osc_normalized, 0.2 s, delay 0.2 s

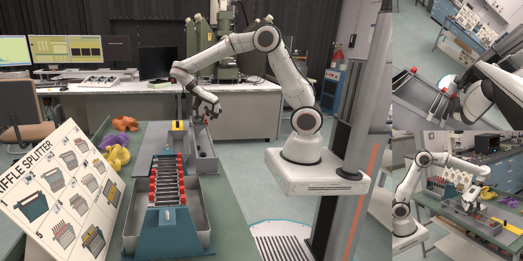R 446 -269 104, -1 0 -100, -100 -4 1, 13, tips 24 42 154, 25 91 157, 9 62 105, -14 57 94, -30 55 85. Base. Camera 555 970 509, -4 -94 -35, -100 4 1

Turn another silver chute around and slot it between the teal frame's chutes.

[0.006, -0.001, -0.086, 0.000, 0.000, 0.000, 0.80, 0.000, 0.000, 0.000, 0.000, 0.000, 0.000, 0.000, 0.000, 0.000, 0.000, 0.000, 0.000, 0.000, 0.000, 0.000, 0.000, 0.000, 0.000]
